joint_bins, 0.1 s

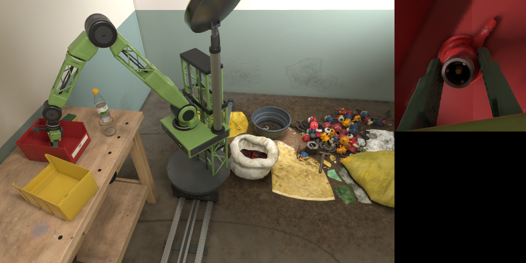R joints 8 26 113 7 21 167, 820 -90 911, 35 0 -94, -1 -100 0, 41. Torso joints 470. Base. Camera 710 1253 1948, -37 -63 -68, -82 56 -8

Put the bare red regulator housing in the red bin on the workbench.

128 128 128 128 128 128 152 128 128 128 128
